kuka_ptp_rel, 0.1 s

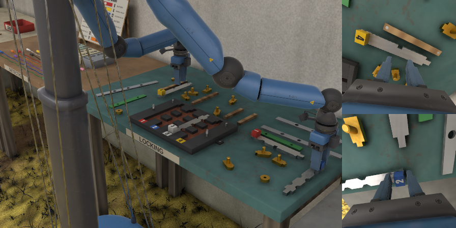R joints 52 34 50 0 -83 38, 417 -646 26, 0 0 -100, 100 0 0, 38. L joints -11 19 80 0 -99 -65, 541 125 57, 0 0 -100, 97 25 0, 37. Torso joints 787. Base. Camera -714 -1145 769, 61 65 -44, 73 -69 0

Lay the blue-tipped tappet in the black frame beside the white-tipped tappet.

R: PTP_REL {A1 -0.02, A2 0.02, A3 -0.09, A4 0.00, A5 0.07, A6 0.02}
R: GRIP(0.0)
